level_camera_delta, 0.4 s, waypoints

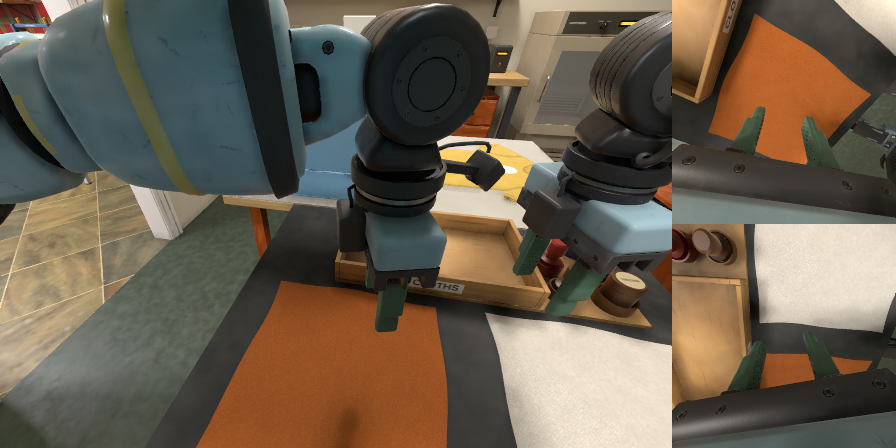R 228 237 215, 1 100 0, 8 0 -100, 48. L 47 237 195, 1 100 -1, 8 -1 -100, 46. Base. Camera 1176, 0 59 81, 100 0 0

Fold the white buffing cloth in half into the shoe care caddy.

R502500499500500500500 L502500499500500500500 B484473397
